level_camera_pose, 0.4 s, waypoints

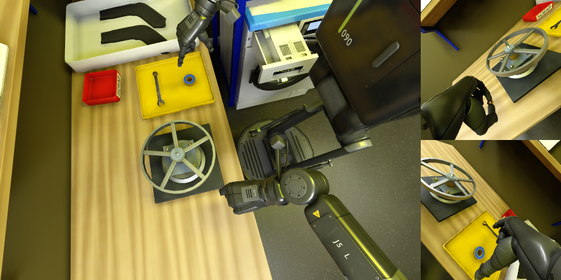R -80 521 464, 0 100 0, -88 0 -47, 72, tips 15 -12 123, 15 105 124, 6 43 75, -10 40 66, -22 39 60. L 40 583 31, -8 100 -1, 99 8 13, 1, tips 18 -35 106, 18 -57 108, 6 -45 63, -10 -43 56, -22 -42 51. Base. Camera 710, -5 95 31, 100 6 0
R480630366500600500412500453072t500500500i500500500m500500500r500500500l500500500 L510646258492600499599508513001t500500500i500500500m500500500r500500500l500500500 B500500500

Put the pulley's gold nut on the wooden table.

Ri501500500m500501500l500500501 L510668258493600499599508514000t501491496i502510494m500501500r500501500
